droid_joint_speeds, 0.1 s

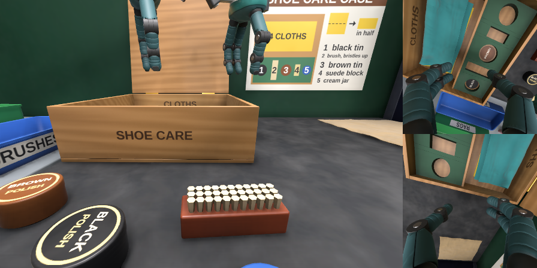R joints 140 54 -90 88 108 -88 44, 564 -91 159, 8 -3 -100, 95 31 6, 63, tips 0 -41 146, 12 39 147, -12 39 147. L joints 127 58 -70 99 -79 96 -90, 521 93 163, 8 -3 -100, -95 -32 -7, 64, tips 0 41 146, 12 -40 147, -12 -40 147. Torso joints 328. Base. Head 0 17. Camera 181 0 124, 96 0 -29, 0 -100 0

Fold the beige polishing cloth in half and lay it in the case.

[-0.08, 0.12, 0.05, -0.05, 0.11, -0.11, -0.37, 0.43, 0.000, 0.028, 0.000, 0.000, -0.019, 0.000, 0.000, -0.019, 0.000, 0.04, -0.18, 0.04, -0.02, 0.19, 0.03, 0.40, 0.43, 0.000, -0.028, 0.000, 0.000, 0.017, 0.000, 0.000, 0.019, 0.000, 0.000, 0.000, 0.000, 0.00, 0.00, 0.00]
